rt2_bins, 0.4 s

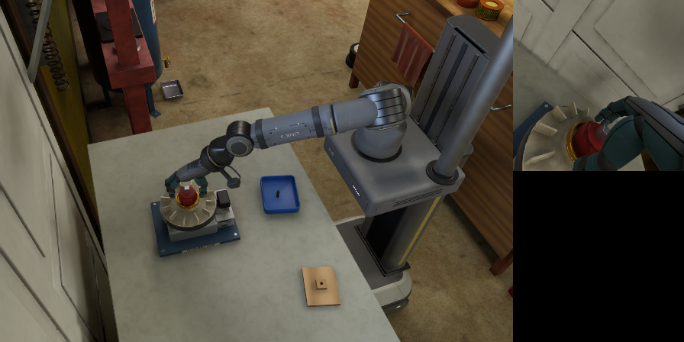R 636 48 129, 11 -3 -99, 96 -26 12, 58, tips 12 5 104, 18 75 106, 3 75 106. Base. Camera 747 733 1011, -26 -60 -76, -94 34 4

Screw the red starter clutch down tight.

0 122 128 155 128 129 132 66 128 128 128 128 128 128 128 128 128 128 128 128
